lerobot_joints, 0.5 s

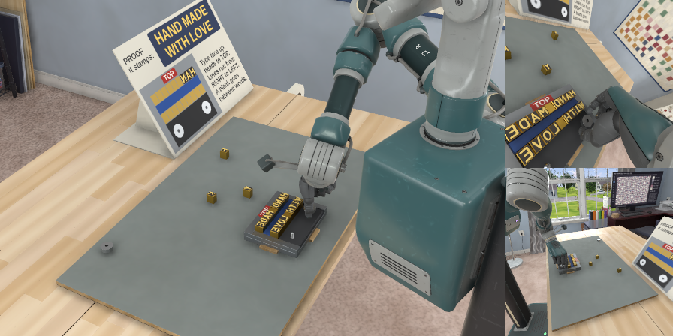R joints 106 22 -130 135 -115 94 -15, 379 -102 50, 2 -2 -100, 64 -77 3, 17, tips 14 24 124, 15 68 125, 7 44 73, -10 40 65, -21 39 59. Torso joints 750. Camera -283 707 885, 59 -57 -58, -70 -72 0
{"j1.pos": 105.7, "j2.pos": 21.9, "j3.pos": -129.6, "j4.pos": 134.7, "j5.pos": -115.3, "j6.pos": 93.6, "j7.pos": -14.6, "grip.pos": 18, "thumb_x.pos": 14.3, "thumb_y.pos": 24.3, "thumb_z.pos": 124.1, "index_x.pos": 15.4, "index_y.pos": 68.4, "index_z.pos": 124.8, "middle_x.pos": 6.5, "middle_y.pos": 44.2, "middle_z.pos": 73.1, "ring_x.pos": -9.7, "ring_y.pos": 39.9, "ring_z.pos": 65.4, "little_x.pos": -21.3, "little_y.pos": 38.7, "little_z.pos": 58.7, "t1.pos": 749.7}

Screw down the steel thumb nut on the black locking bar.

{"j1.pos": 105.8, "j2.pos": 25.8, "j3.pos": -132.1, "j4.pos": 139.4, "j5.pos": -127.6, "j6.pos": 91.5, "j7.pos": -25.2, "grip.pos": 0, "thumb_x.pos": 15.4, "thumb_y.pos": 28.6, "thumb_z.pos": 123.9, "index_x.pos": 15.4, "index_y.pos": 62.9, "index_z.pos": 125.0, "middle_x.pos": 6.5, "middle_y.pos": 43.2, "middle_z.pos": 73.8, "ring_x.pos": -9.8, "ring_y.pos": 40.0, "ring_z.pos": 65.6, "little_x.pos": -21.3, "little_y.pos": 38.7, "little_z.pos": 59.3, "t1.pos": 750.0}
